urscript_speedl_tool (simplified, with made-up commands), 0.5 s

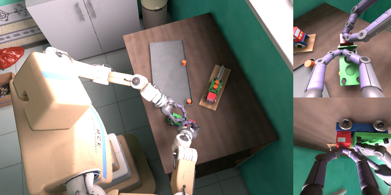R 146 1175 417, 30 70 65, -91 0 42, 0, tips 0 -5 145, 0 5 146. L 110 1193 454, 70 63 -33, -47 6 -88, 1, tips 0 8 145, 0 -10 146. Base. Camera 1257, -6 90 43, 100 6 0

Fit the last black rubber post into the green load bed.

right: speedl(in_tool([0.000, 0.001, 0.000, 0.00, 0.00, 0.00]), a=5)
right: rq_move(255)
right: set_thumb([0.000, 0.000, 0.000])
right: set_index([0.000, 0.000, 0.000])
left: speedl(in_tool([-0.012, 0.001, 0.008, 0.00, 0.00, 0.00]), a=5)
left: rq_move(255)
left: set_thumb([0.000, 0.000, 0.000])
left: set_index([0.000, 0.000, 0.000])
set_base([0.000, 0.000, 0.000])
